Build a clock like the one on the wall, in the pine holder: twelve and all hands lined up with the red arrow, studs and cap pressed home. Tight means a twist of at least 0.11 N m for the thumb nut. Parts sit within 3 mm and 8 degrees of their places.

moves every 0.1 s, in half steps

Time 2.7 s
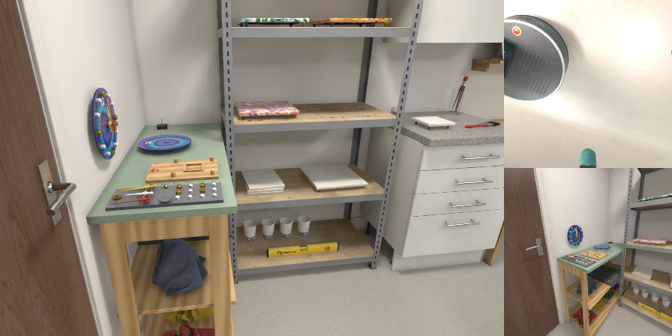C522 R581585151500600500493500600148t500416653i573542653m427542653e642534147

hold
R496502512504494505500t500506500i495497500m505497500
R489504527511486516500t500512500i490494500m510494500
R483506552520472530500t500511500i490494500m510494500
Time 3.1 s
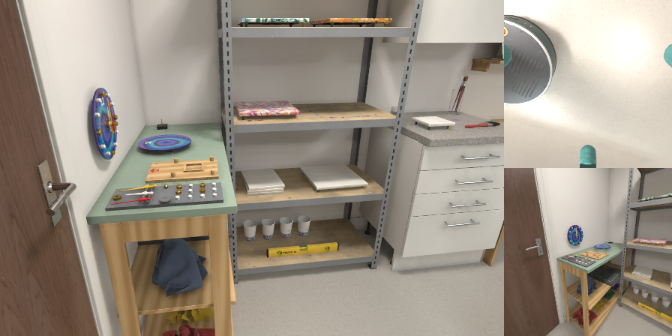C522 R579585155491599505486493599134t500424653i565538653m435538653e643535148

R478506579528454542500t500509500i491495500m509495500
R481502591538442546500t500506500i491495500m509495500
R485498592543434546500t500505500i491495500m509495500
R496494585545428537500t500505500i491495500m509495500
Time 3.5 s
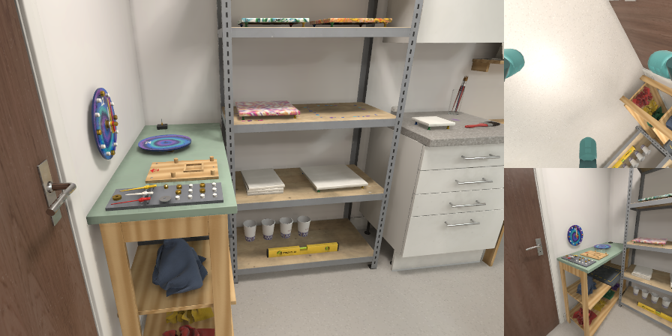C522 R575585175453586519453457577113t500433653i555532653m445532653e651540150

R509490574548426526500t500507500i491495500m509495500
R523488563548424519500t500508500i491495500m509495500
R537490553550420510500t500508500i490494500m510494500
R554496544548420499500t500508500i490494500m510494500
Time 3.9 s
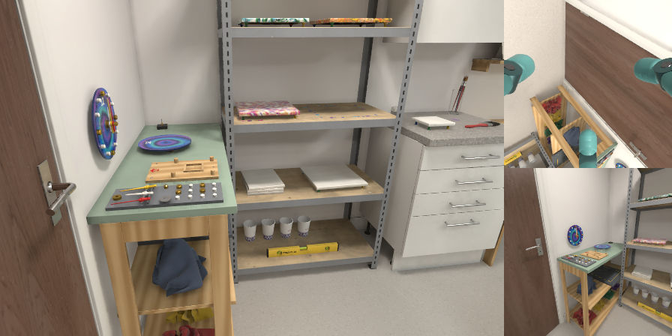C522 R580583189433573514429432519090t500442653i544525653m456525653e660545151

R571502539546420490500t500508500i490494500m510494500
R586504535543422480500t500508500i490494500m510494500
R599508532540424470500t500508500i489494500m511494500
R608510527535430464500t500511500i489494500m511494500
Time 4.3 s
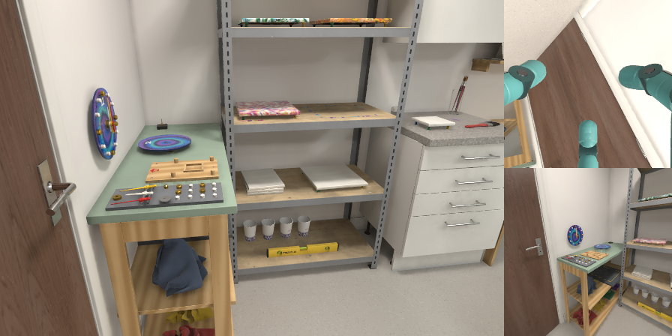C522 R601584197443582501426449456065t500452653i532519653m468518653e669549150

R615510525529438459500t500512500i489493500m511493500
R616506523524444455500t500513500i490494500m510494500
R615502520518448453500t500513499i494497499m506497499
R612498518514454453500t500513499i496498499m504498499
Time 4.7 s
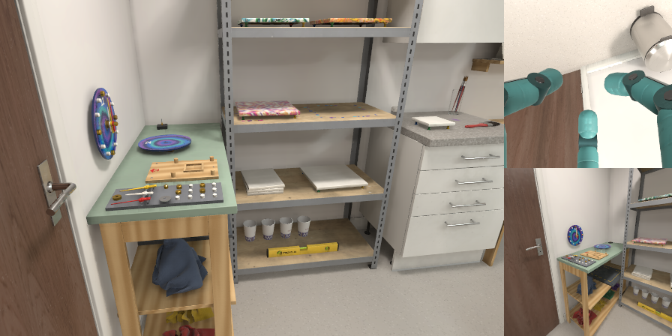C522 R627585202474596497440482422038t500468653i522513653m478513653e676552148

R609494515510462454500t500505498i493496497m507496497
R589494512508470463500t500515494i478487489m522487489
R562496507506478472500t500503501i500500501m500500501
R533498503502488484500t500500502
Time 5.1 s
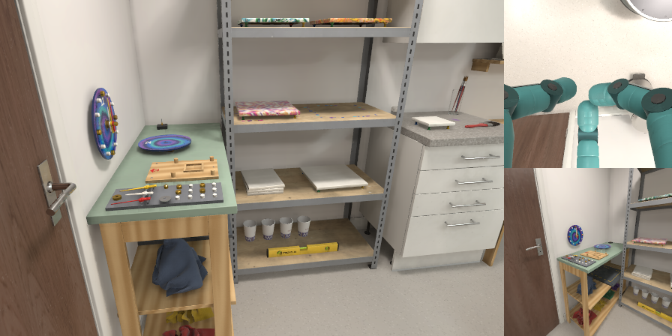C522 R644584204497600500454498411010t500480649i509505647m491505647e680553146

R513500500500496493500t500495502i508505504m492505504
Rt500500501i506503502m494503502
hold
hold
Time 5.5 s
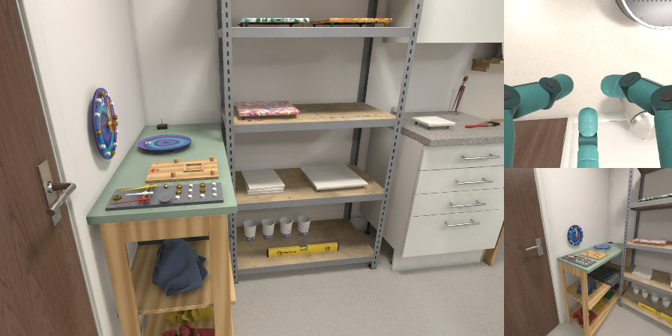C522 R646584204500600500456500410029t500477652i520511652m480511652e681554145

B501500500
B503500500
B507500501
B511500501
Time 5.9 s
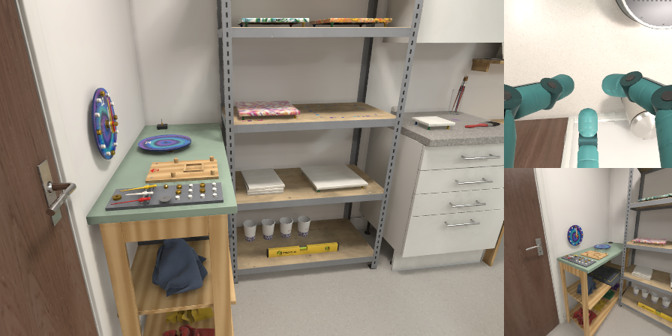C522 R646584206500600500456500410030t500477653i520512653m480512653e680554147

B514500501
B517500501
B521500502
B524500502
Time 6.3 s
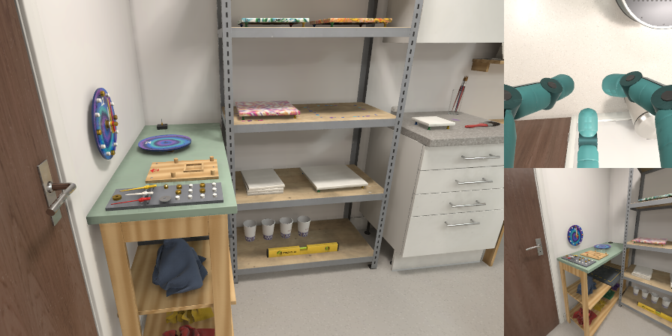C522 R645584214500600500456500410030t500477653i520512653m480512653e680554154

B527500502
B530500503
B534500503
B537500503
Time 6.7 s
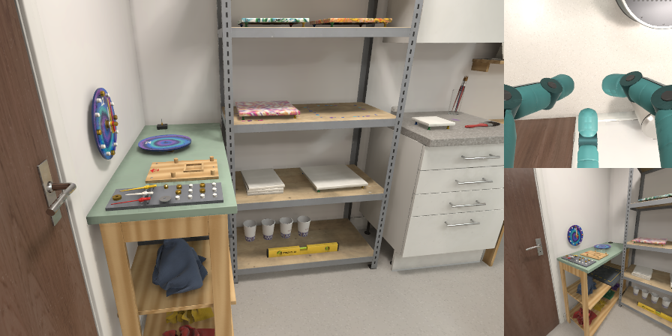C522 R643584227500600500457500410030t500477653i520512653m480512653e679554167

B540500503
B542500504
B545500504
B548500504
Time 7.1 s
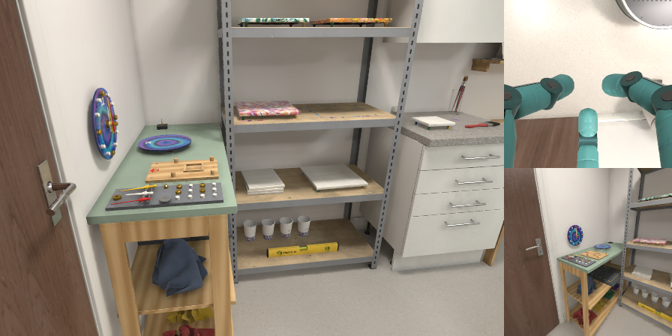C522 R641584246500600500458500409030t500477653i520512653m480512653e677554186

B551500504
B554500504
B556500505
B558500505
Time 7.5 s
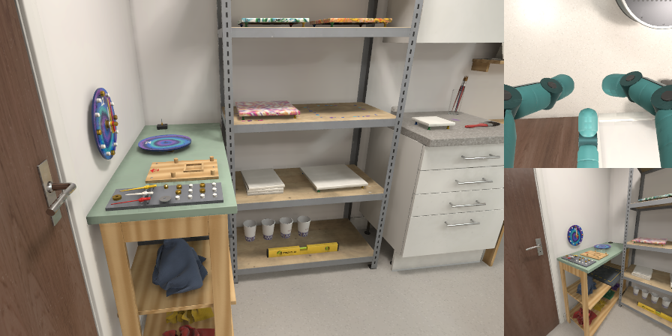C522 R637584269500600500459500409030t500477653i520512653m480512653e674554209

B560500505
B562500505
B564501506
B565501506
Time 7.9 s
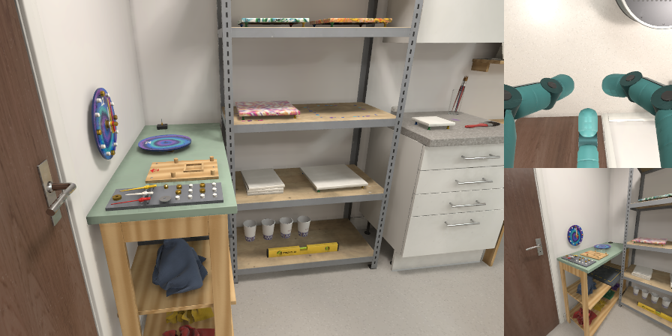C522 R632584296500600500461500408030t500477653i520512653m480512653e670554236

B567500504
B569500503
B570500505
B571501506
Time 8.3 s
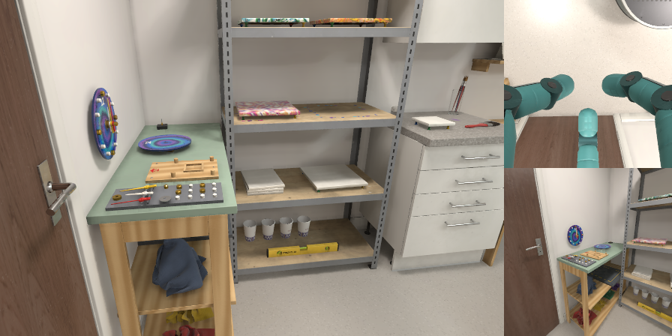C522 R627584325500600500462500408030t500477653i520512653m480512653e666554265

B572501506
B574500505
B575500504
B575501506
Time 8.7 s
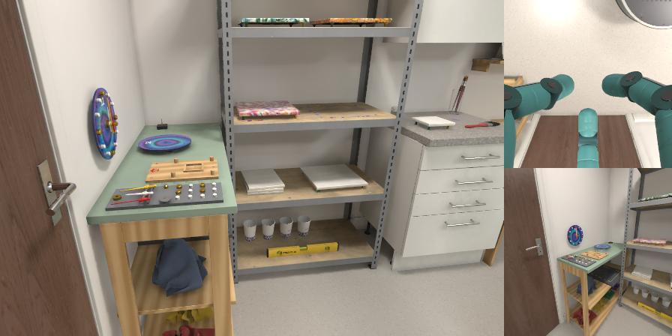C522 R621584357500600500463500407030t500477653i520512653m480512653e661554297

B575501507
B575500505
B575500504
B575501506
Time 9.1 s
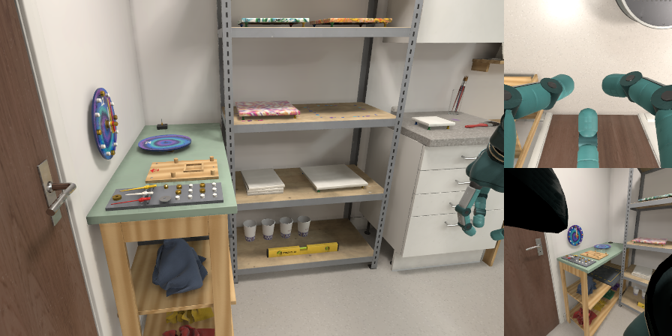C522 R615584385500600500465500406030t500477653i520512653m480512653e655554330

B575501507
B575500505
B574500504
B573500506
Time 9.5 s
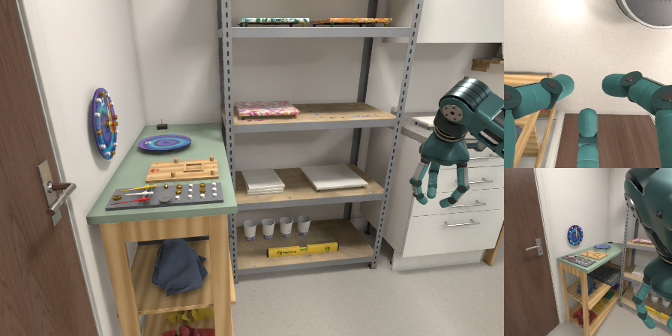C522 R607584420500600500467500406030t500477653i520512653m480512653e649554362

B573501506
B572501506
B571500505
B569500504
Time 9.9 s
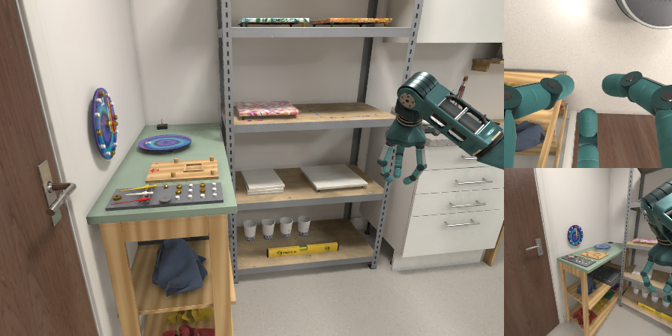C522 R599584450500600500468500405030t500477653i520512653m480512653e642554393

B567500505
B566500506
B564500505
B563501506
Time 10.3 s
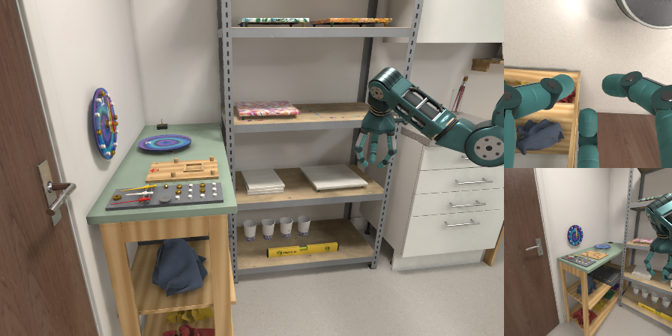C522 R592584477500600500470500405030t500477653i520512653m480512653e635554421

B561501505
B558500503
B556500502
B554500504
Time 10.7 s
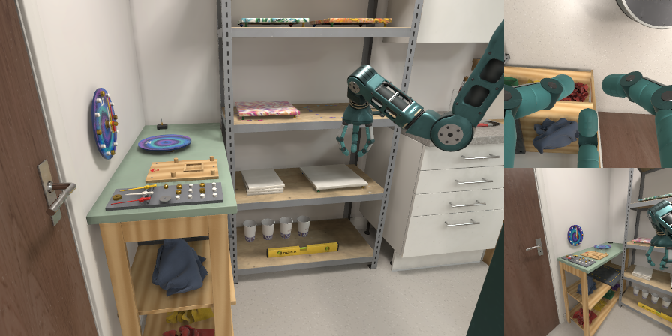C522 R585584502500600500471500404030t500477653i520512653m480512653e629554446

B551500505
B548500504
B546500504
B543500504
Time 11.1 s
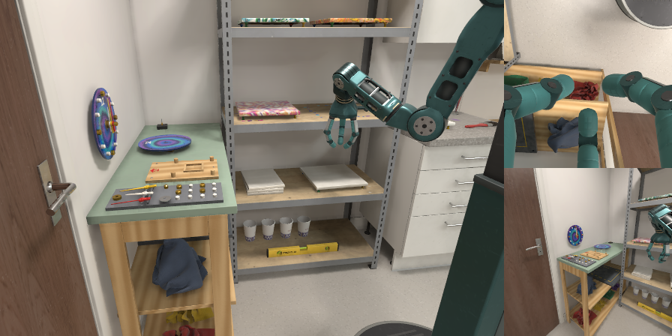C522 R579584519500600500472500404030t500477653i520512653m480512653e624554467

B540500504
B538500503
B535500503
B531500503
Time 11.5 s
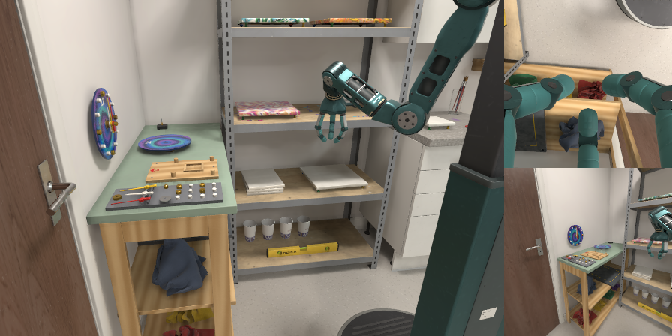C522 R574584537500600500473500404030t500477653i520512653m480512653e619554484

B528500502
B525500502
B521500502
B518500501
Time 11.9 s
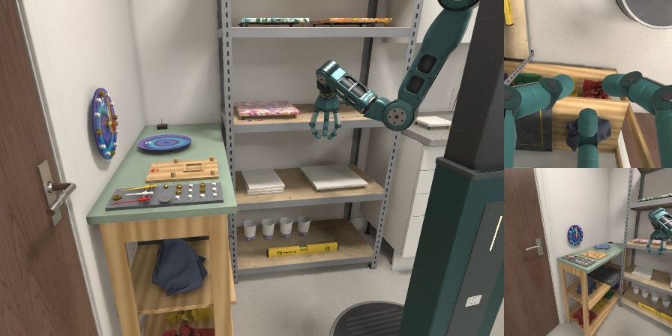C522 R571584546500600500474500404030t500477653i520512653m480512653e616554494

B515500501
B511500501
B507500500
B504500500
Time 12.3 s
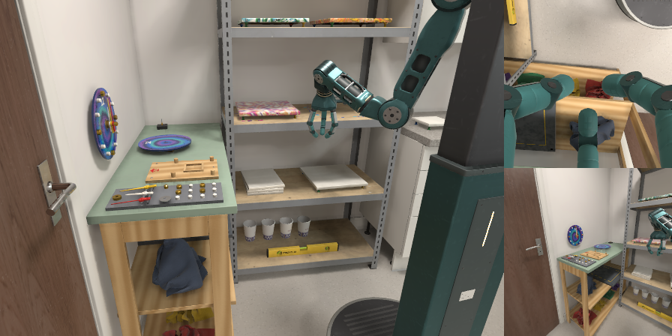C522 R569584550500600500474500403030t500477653i520512653m480512653e615554499

B503500502
B507500509
B516501520
B526501533
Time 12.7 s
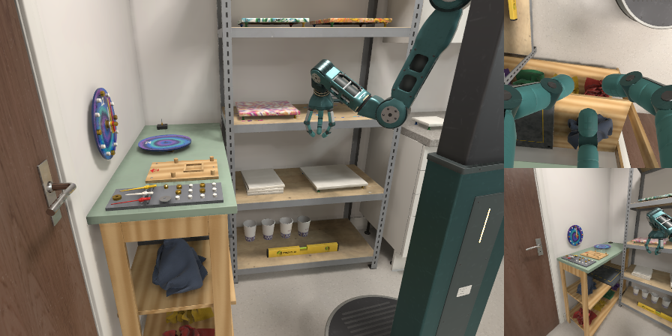C522 R565584551500600500478500402030t500477653i520512653m480512653e613554502

B535502543
R494504508 B543502552
R495502504 B549503560
B554503567
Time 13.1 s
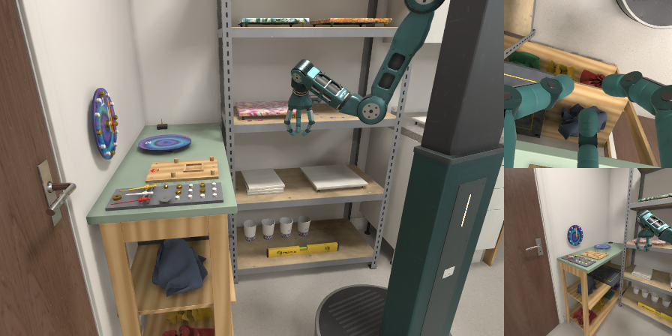C522 R545584556500600500495500400030t500477653i520512653m480512653e601553514

B557504572
B559504575
B560505575
B559504573
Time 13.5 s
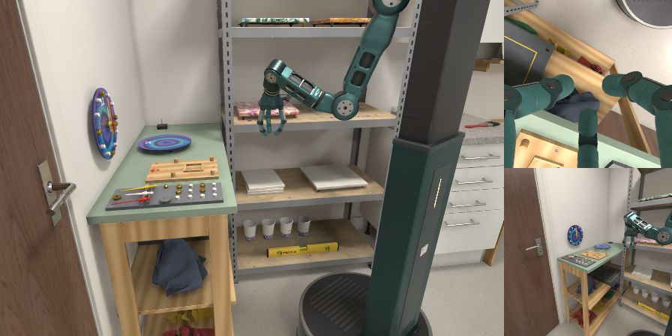C522 R517584556500600500518500402030t500477653i520512653m480512653e582553528

B557504570
R500500497 B552504565
B547503559
B540503548
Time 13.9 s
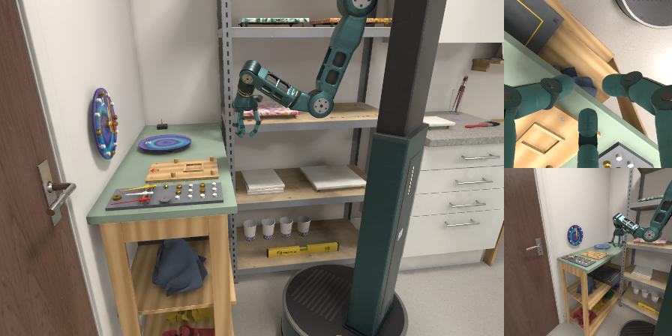C522 R493584552500600500537500407030t500477653i520512653m480512653e562553537

B532502539
B523502528
R506498499 B514501516
hold
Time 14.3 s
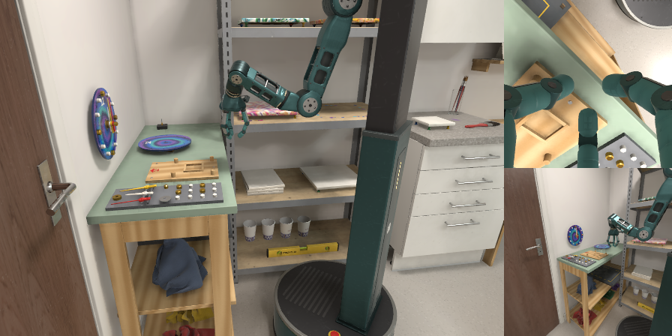C522 R484585549501600500544500410030t500477653i520512653m480512653e552553540

R504498501
hold
hold
hold
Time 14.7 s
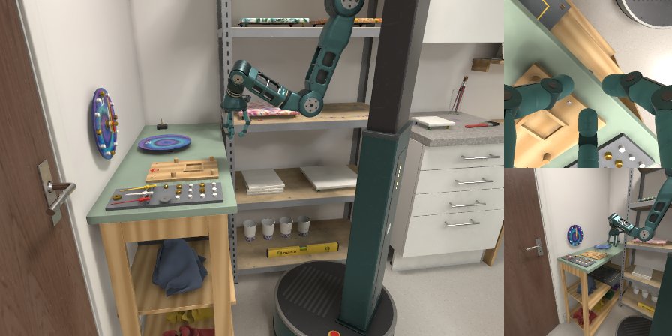C522 R486584549500600500544500410030t500477653i520512653m480512653e553553540

R497500500
hold
hold
hold
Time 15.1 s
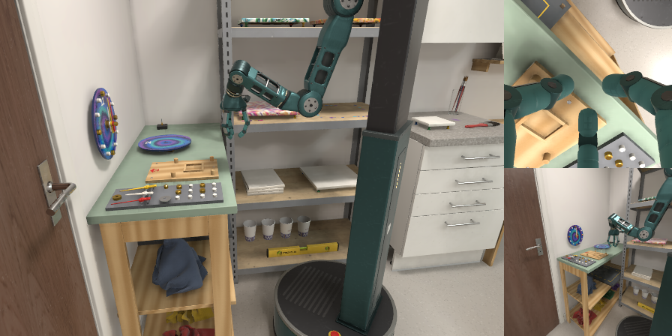C522 R485584549500600500544500410030t500477653i520512653m480512653e553553540

B500500504
B500500515
B500500530
B500500544
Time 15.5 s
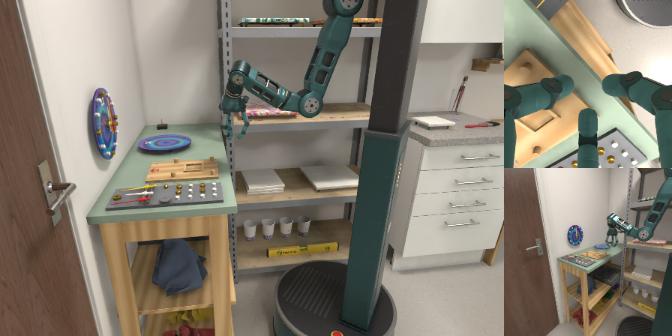C522 R484584542500600500549500413030t500477653i520512653m480512653e552553538

R500500497 B500500556
B500500564
B500500570
R501500498 B499500571
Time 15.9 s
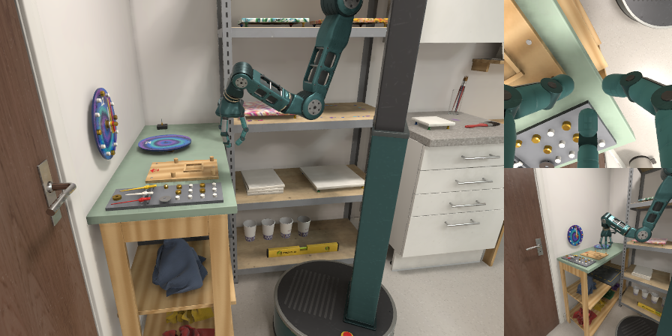C522 R484584520500600500566500425030t500477653i520512653m480512653e551553530

B499500570
B500500566
B500500558
B499500546
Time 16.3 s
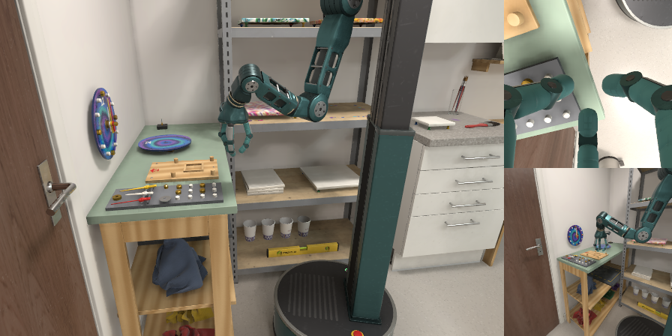C522 R489584499500600500579500439030t500477653i520512653m480512653e553553522

R499500502 B499500534
B500500520
R500500503 B502500504
R498500503 B509500487
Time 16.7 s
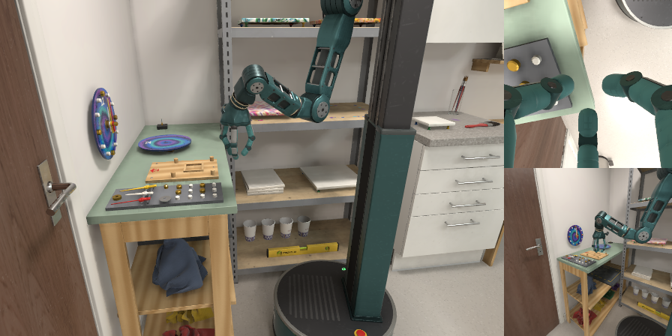C522 R490584494500600500582500443030t500477653i520512653m480512653e553553519

B521500470
R493502502 B534499453
R489504504 B545497439
B552496431
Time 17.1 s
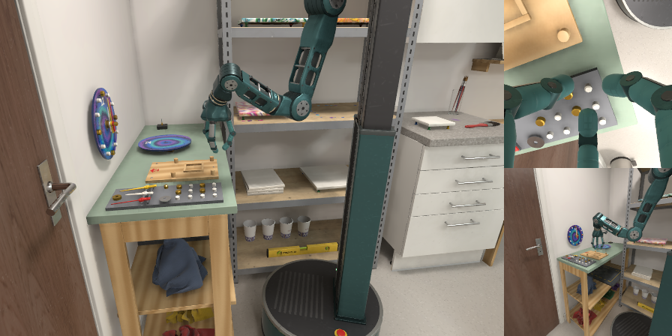C522 R474584508500600501575501434030t500477653i520512653m480512653e539553526

B556496428
B556496429
B553496432
B546496440
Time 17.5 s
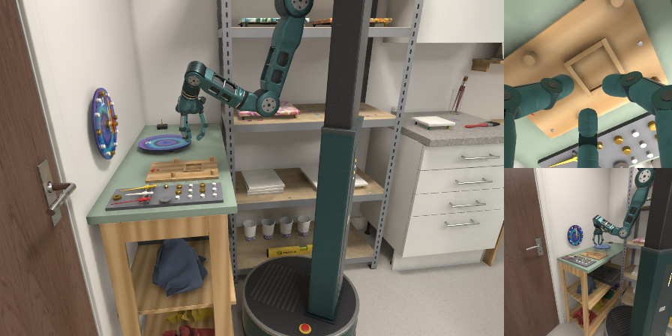C522 R444584542501600500557500418030t500477653i520512653m480512653e515553542

B537497452
B527498468
B514499485
R506496492
